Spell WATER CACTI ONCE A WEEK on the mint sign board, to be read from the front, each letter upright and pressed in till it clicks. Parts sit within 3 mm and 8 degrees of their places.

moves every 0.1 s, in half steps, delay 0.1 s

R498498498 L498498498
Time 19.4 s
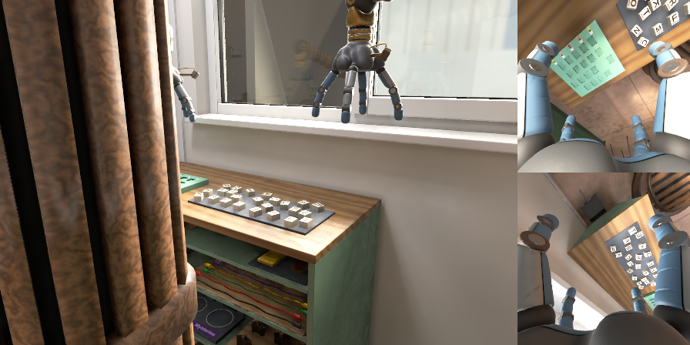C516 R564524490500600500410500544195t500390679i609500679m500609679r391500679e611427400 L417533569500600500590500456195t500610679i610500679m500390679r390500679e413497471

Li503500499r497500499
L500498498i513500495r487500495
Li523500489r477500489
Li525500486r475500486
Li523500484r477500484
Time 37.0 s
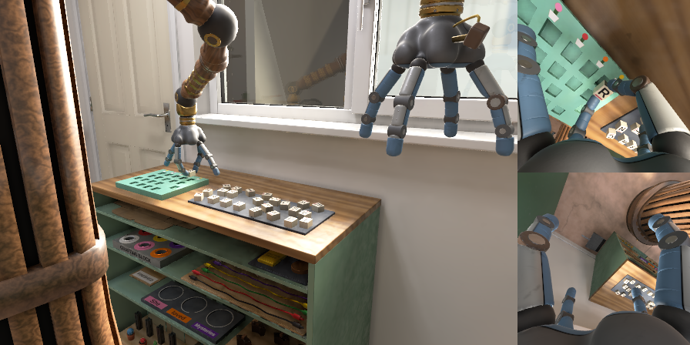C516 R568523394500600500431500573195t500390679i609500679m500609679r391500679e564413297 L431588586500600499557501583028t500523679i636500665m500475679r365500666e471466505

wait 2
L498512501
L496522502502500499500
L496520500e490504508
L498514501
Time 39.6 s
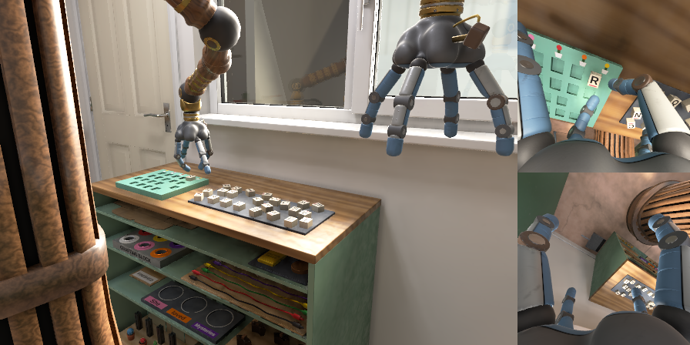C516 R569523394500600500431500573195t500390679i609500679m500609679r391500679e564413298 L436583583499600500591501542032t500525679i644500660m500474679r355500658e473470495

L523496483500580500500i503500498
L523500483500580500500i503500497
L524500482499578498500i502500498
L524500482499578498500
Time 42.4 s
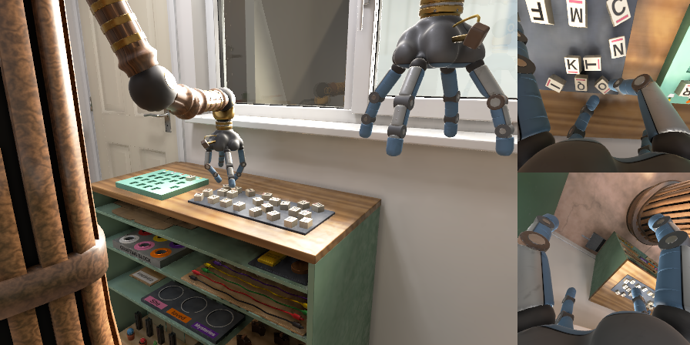C516 R568523394500600500431500573195t500390679i609500679m500609679r391500679e564413298 L468589562500600500403500477032t500525679i646500657m500474679r354500658e436505464

L500520500502498499500
L500534500
L497530499
L497516499t500498500m500502500
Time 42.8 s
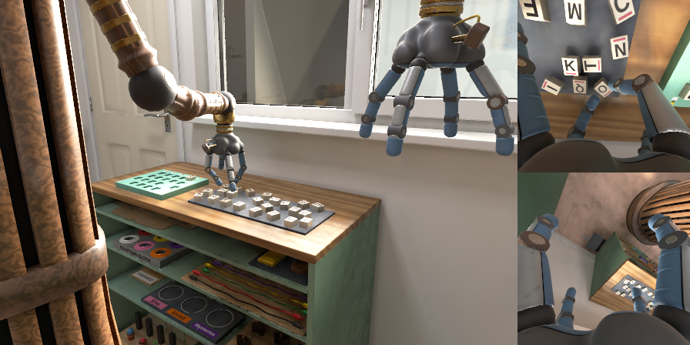C516 R568523394500600500431500573195t500390679i609500679m500609679r391500679e564413298 L469593562500600500403500476032t500525679i646500657m500474679r354500658e436505464

Lt500496500m500505500
Lt500496500
Lt500495500m500505500
Lt500495500m500505500
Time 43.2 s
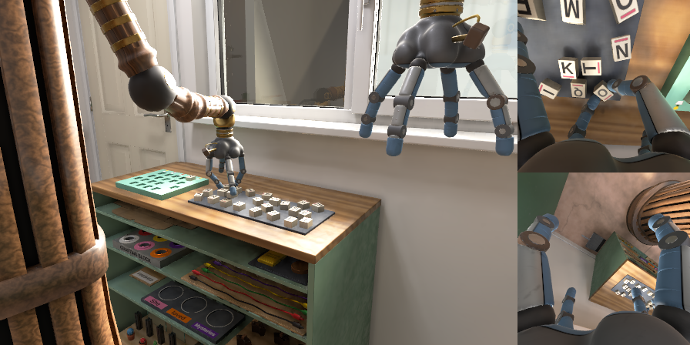C516 R568523394500600500431500573195t500390679i609500679m500609679r391500679e564413298 L469595562500600500403500476025t500522679i646500657m500477679r354500658e436505464

Lt500498499i499500501m500503498r501500501
L498496501i495500504m500504497r504500504
L498478501i494500505r507500506
L496458500500498500500i494500505m500503499
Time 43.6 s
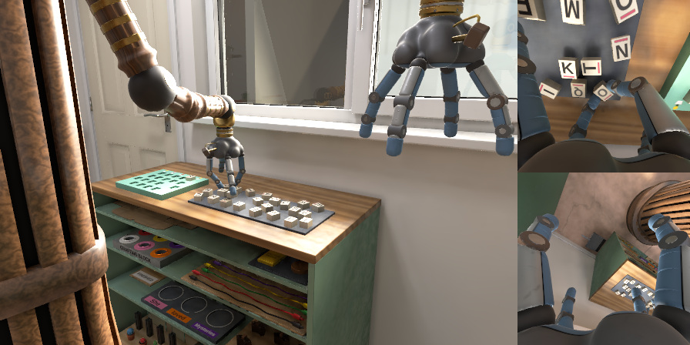C516 R568523394500600500431500573195t500390679i609500679m500609679r391500679e564413298 L469595562500600500403500476023t500521679i645500658m500479679r355500658e436505464

L486464503500492500500i494500504m500502499r503500502e510496497
L473478508500482500500i495500504r503500502
L451484515498468501500
L430486523498454501500r503500502
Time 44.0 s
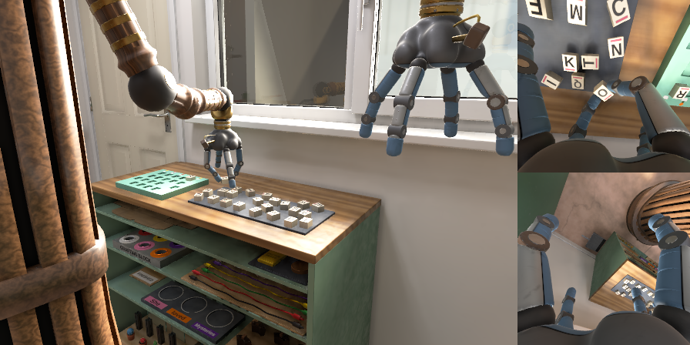C516 R568523394500600500431500573195t500390679i609500679m500609679r391500679e564413298 L466588563500600501405500470023t500521679i637500664m500479679r361500663e436505463

L412490531499440498500e512494514
L399494536500432500500e519490522
L394496536500428500500e521486530
L394496536500428500500e523484538
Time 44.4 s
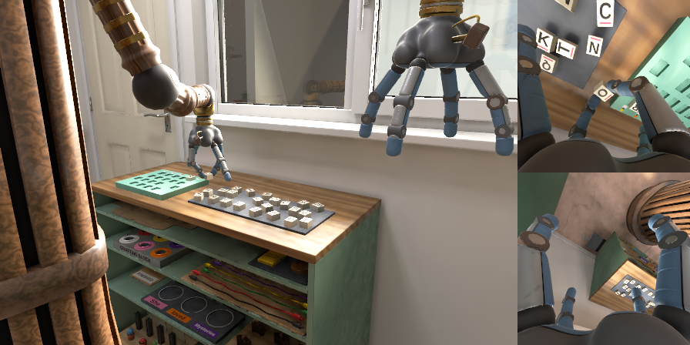C516 R568523394500600500431500573195t500390679i609500679m500609679r391500679e564413298 L448586569500600500427500432023t500521679i636500666m500479679r364500665e438504466

L394496536501428502500e523482546
L395496537501428502500
L395496537501428502500
L392496537501428502500
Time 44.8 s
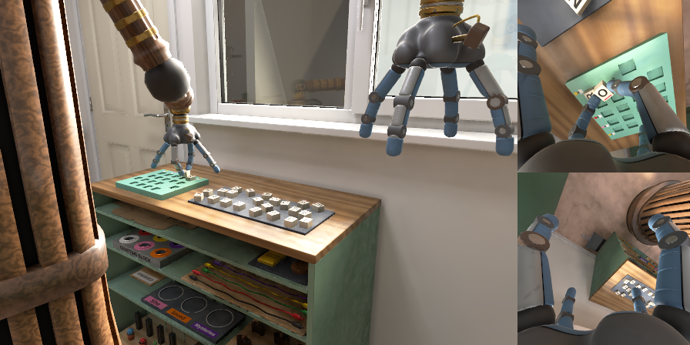C516 R568523394500600500431500573195t500390679i609500679m500609679r391500679e564413298 L425585577501600500475500403023t500521679i636500666m500479679r364500665e443500476

L392496537501428502500e508474576
L395496537501428502500e502470581
L395496537501430502500e492470584
L397496536501430502500
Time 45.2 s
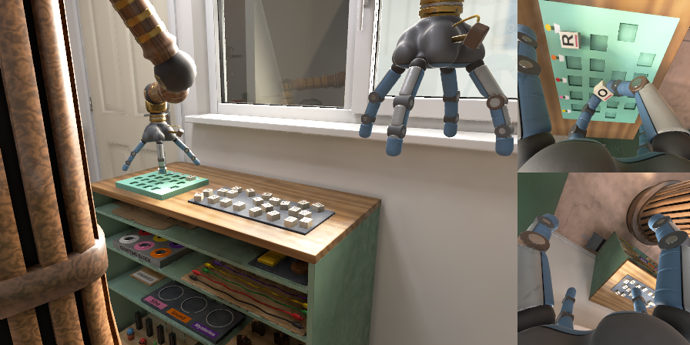C516 R568523394500600500431500573195t500390679i609500679m500609679r391500679e564413298 L401584586501600500532499405023t500521679i636500666m500479679r364500665e444494493

L406500532501436502500
L418506529501446502500
L441510521501460502500
L462510514503476501500
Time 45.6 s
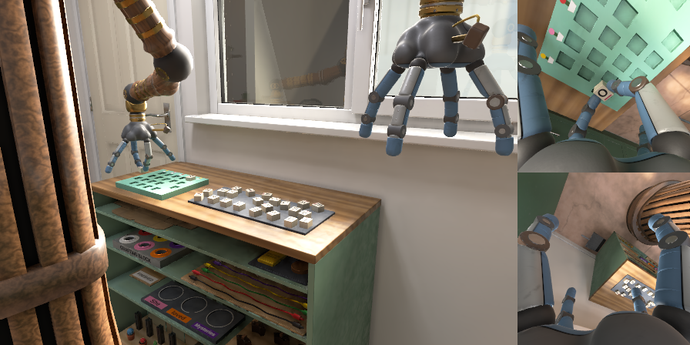C516 R568523394500600500431500573195t500390679i609500679m500609679r391500679e564413297 L381585593501600499573499432023t500521679i636500666m500479679r364500665e438488511

L482512505501490502500
L494510501501496502500
L502506499
L499502498
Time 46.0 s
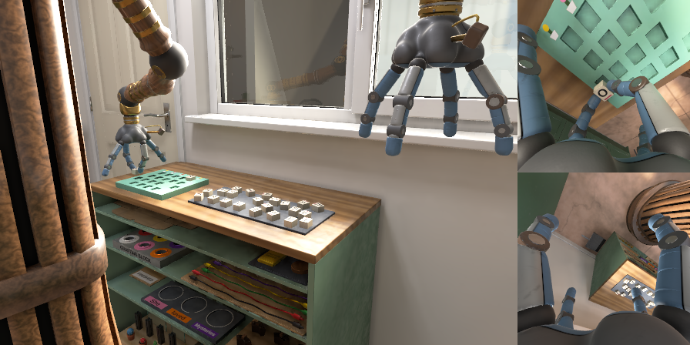C516 R568523394500600500431500573195t500390679i609500679m500609679r391500679e564413298 L375587595500600500581500441023t500521679i636500666m500479679r364500665e434487515

hold
hold
L499514498
L501524497
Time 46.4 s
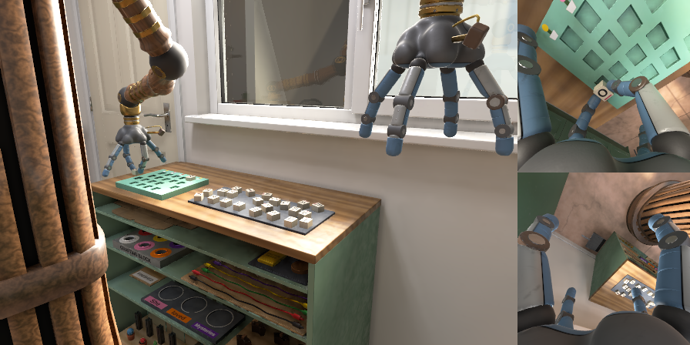C516 R568523394500600500431500573195t500390679i609500679m500609679r391500679e564413298 L376588595500600500581500441023t500521679i636500666m500479679r364500665e435488515

L499522498500498500500
L500514500
L497508499
L497506499
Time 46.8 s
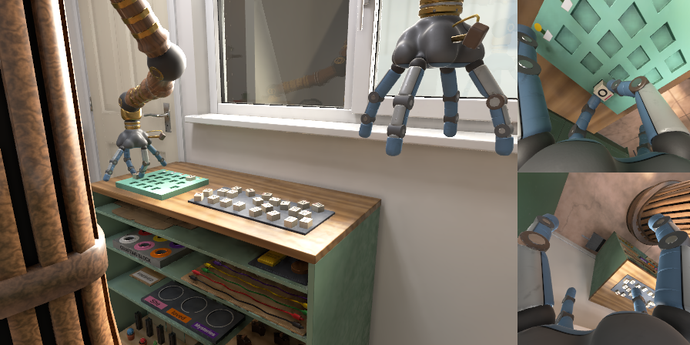C516 R568523394500600500431500573195t500390679i609500679m500609679r391500679e564413298 L376592595500600500581500442023t500521679i636500666m500479679r364500665e433488515

hold
hold
hold
L497502499t500499499m499501500
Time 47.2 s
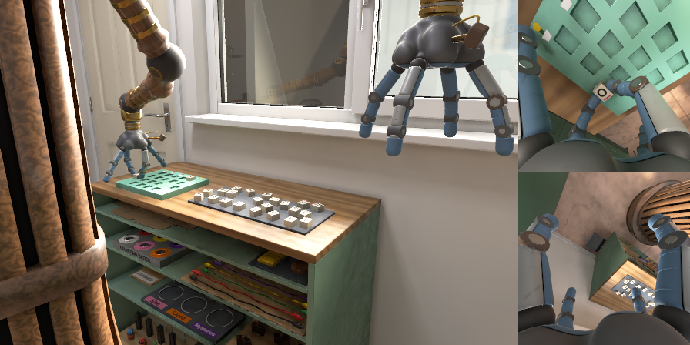C516 R568523394500600500431500573195t500390679i609500679m500609679r391500679e564413298 L376593595500600500581500442023t500521679i636500666m501479678r364500665e433489515

L497504499t500499500m500501500e501494506
Lt500501500m500499500
Lt500502500m500498500
hold
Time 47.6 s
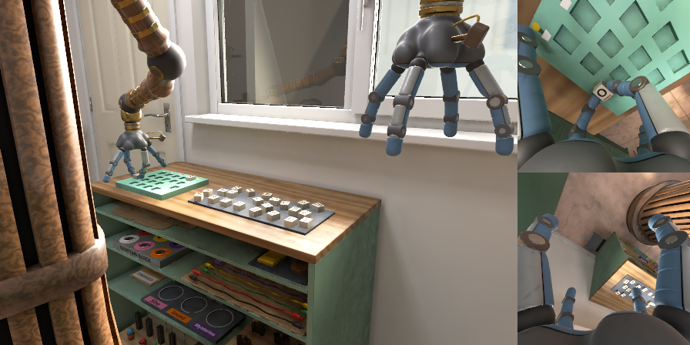C516 R568523394500600500431500573195t500390679i609500679m500609679r391500679e564413298 L376593595500600500581500442023t500521679i636500666m501478679r364500665e433488515

L500498500
L500482500t500502501
L501464497500502500500t500503500i502500498m500498500r498500498
L518462488500510500500t500502500i505500496r495500496
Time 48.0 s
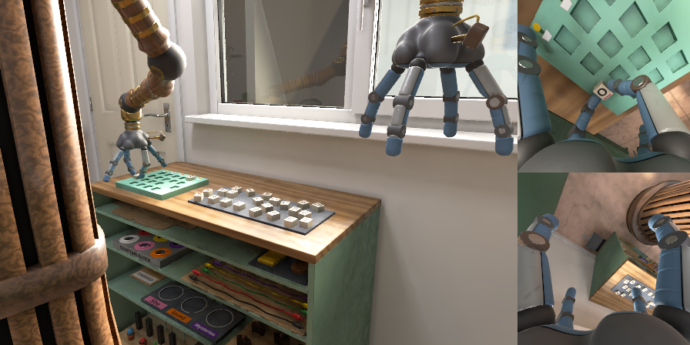C516 R568523394500600500431500573195t500390679i609500679m500609679r391500679e564413298 L376592595500600500581500442027t500523679i636500666m501477679r364500665e434488515

L542468477500520500500i507500494r493500495
L567472465500532500500i507500494m499499500r494500495
L585474455499540498500i505500496r495500496e554512429
L595484450499544498500i504500497r497500497e559504429
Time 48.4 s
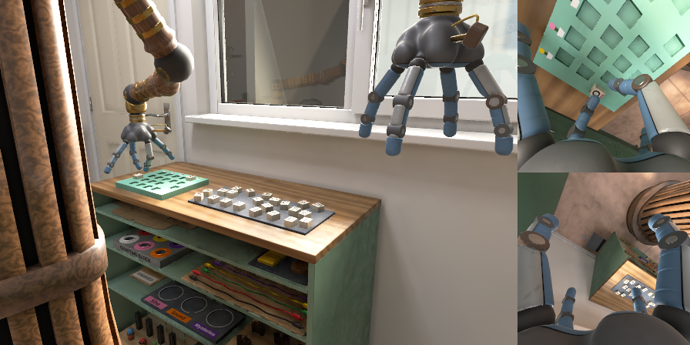C516 R568523394500600500431500573195t500390679i609500679m500609679r391500679e564413298 L385584590500600501572501430030t500525679i642500661m501475678r358500661e441490506

L599494448497546499500r497500498e549506423
L599500448498548501500e535512414
L601502447497550499500e528512414
L605500446497550499500e522510415
